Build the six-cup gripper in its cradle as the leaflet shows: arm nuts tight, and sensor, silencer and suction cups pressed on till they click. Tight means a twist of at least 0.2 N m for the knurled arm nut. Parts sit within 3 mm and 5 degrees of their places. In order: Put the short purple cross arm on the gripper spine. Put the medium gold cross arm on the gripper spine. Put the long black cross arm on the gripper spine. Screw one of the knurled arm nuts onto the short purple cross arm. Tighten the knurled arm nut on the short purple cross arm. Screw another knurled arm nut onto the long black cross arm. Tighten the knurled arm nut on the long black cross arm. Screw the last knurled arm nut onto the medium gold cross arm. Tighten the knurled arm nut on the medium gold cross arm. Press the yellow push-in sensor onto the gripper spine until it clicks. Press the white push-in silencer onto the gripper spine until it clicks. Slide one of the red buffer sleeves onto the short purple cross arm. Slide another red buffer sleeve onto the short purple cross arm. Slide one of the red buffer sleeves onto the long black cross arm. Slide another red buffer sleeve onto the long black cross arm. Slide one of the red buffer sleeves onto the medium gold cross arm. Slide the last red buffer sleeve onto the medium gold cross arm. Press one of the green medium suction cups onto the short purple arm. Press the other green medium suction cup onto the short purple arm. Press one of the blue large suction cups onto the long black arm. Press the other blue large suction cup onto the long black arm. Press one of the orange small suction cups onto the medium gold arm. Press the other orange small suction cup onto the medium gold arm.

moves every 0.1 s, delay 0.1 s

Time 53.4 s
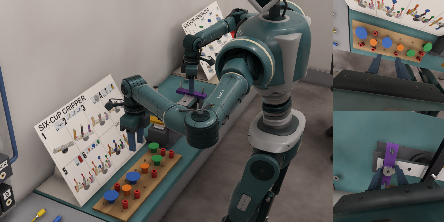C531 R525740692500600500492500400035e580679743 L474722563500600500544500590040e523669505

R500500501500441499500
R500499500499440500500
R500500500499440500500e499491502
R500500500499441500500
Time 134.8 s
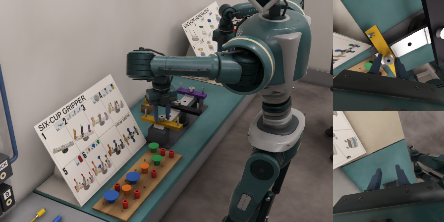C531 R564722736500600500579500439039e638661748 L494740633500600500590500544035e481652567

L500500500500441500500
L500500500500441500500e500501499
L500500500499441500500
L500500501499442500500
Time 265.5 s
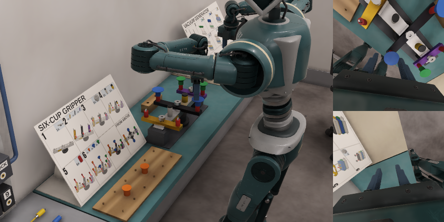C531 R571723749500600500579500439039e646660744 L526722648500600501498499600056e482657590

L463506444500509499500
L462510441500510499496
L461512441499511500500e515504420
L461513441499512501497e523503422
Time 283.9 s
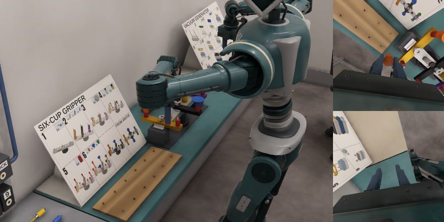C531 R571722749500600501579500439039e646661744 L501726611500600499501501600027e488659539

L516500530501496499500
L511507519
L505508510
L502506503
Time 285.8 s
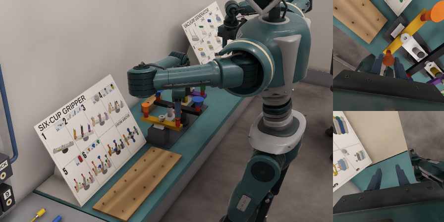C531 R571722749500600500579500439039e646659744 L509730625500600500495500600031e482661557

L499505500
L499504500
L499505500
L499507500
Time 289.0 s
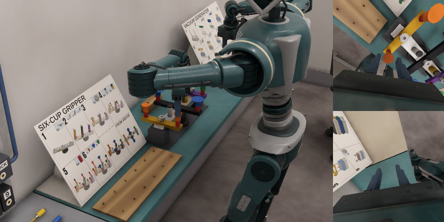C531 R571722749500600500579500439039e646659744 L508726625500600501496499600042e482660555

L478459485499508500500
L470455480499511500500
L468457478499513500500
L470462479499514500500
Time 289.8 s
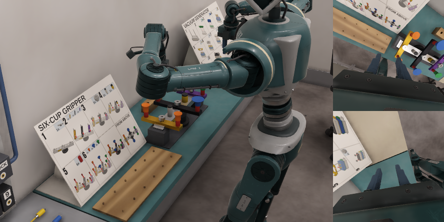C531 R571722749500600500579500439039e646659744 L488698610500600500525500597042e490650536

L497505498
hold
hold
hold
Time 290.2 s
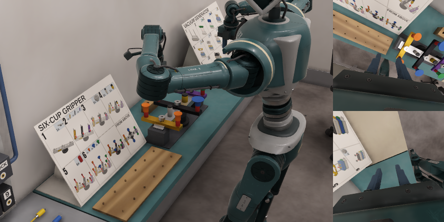C531 R571722749500600500579500439039e646659744 L487699610500600500527500596042e491651535

hold
hold
hold
hold
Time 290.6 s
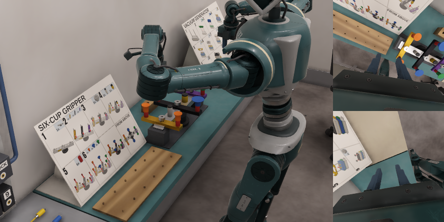C531 R571722749500600500579500439039e646659744 L487699610500600500526500596042e491651535

hold
hold
hold
hold
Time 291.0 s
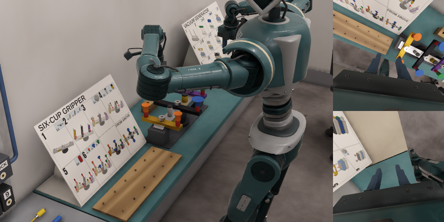C531 R571722749500600500579500439039e646659744 L487699610500600500526500596042e491651535

done
